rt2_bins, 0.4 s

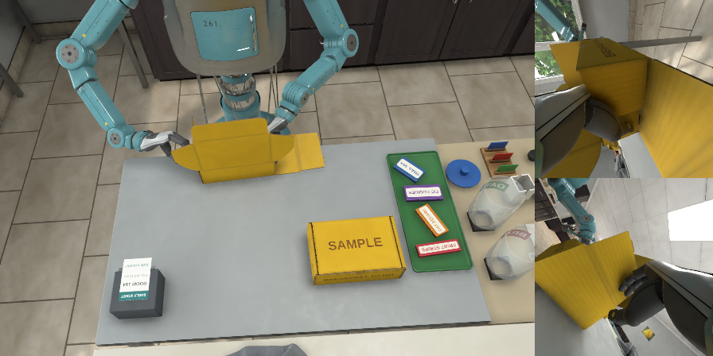R 498 -144 870, 51 68 -53, -2 62 78, 39, tips 15 19 125, 21 73 125, 4 74 125. L 487 117 808, 78 7 -63, -7 100 3, 0, tips 13 -37 123, 21 -48 125, 4 -48 125. Base. Camera 1277 122 1950, -54 -2 -84, 5 100 -5

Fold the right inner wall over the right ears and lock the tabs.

0 128 157 120 97 128 137 149 128 128 128 128 129 128 128 128 128 128 128 127 128 128 128 254 128 128 128 128 128 128 128 128 128 128 128 128
